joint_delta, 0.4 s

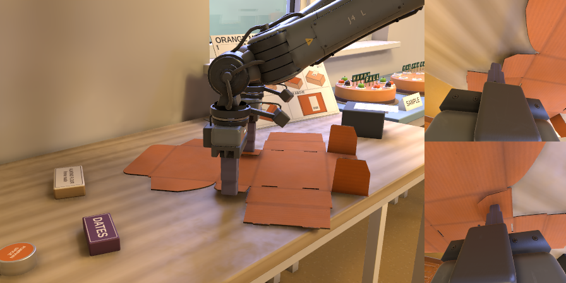R joints 18 -8 -18 43 -4 -61 28, 459 -61 800, 1 7 -100, -7 -100 -7, 0. L joints 14 -1 -3 53 1 -68 -2, 476 222 814, 0 0 -100, -7 -100 0, 0. Torso joints 748. Base. Camera 404 945 1133, 14 -94 -30, -99 -14 0

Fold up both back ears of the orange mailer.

R502499498485502513500501 L509489482469513522509500 B500500500
